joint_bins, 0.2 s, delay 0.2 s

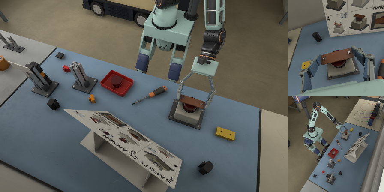R joints -47 25 2 128 -106 37 -35, 490 285 932, 77 1 -64, 1 -100 0, 109. Torso joints 324. Base. Camera 922 234 1573, -49 -20 -84, -37 93 0

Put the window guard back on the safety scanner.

128 129 128 128 127 128 129 184 128 128 128 128
